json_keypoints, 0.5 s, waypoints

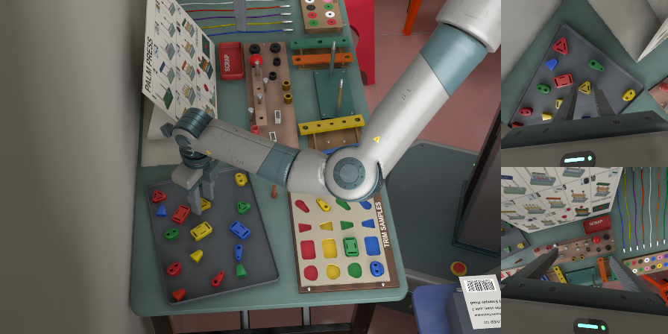R 596 85 977, 0 0 -100, 0 -100 0, 128. L 574 510 746, 0 0 -100, -24 -97 0, 38. Camera 170 1288 2029, 21 -57 -80, -95 -32 -2
{"right": {"points": [596.7, 85.5, 1097.0, 596.5, 159.2, 976.8, 596.4, 11.2, 977.1]}, "left": {"points": [574.0, 509.4, 866.2, 567.5, 481.6, 746.1, 581.5, 537.8, 746.3]}}

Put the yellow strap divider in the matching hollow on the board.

{"right": {"points": [596.6, 85.4, 1097.0, 596.4, 159.3, 977.0, 596.3, 11.3, 977.1]}, "left": {"points": [574.5, 509.2, 861.3, 569.6, 487.3, 741.2, 580.6, 531.9, 741.4]}}
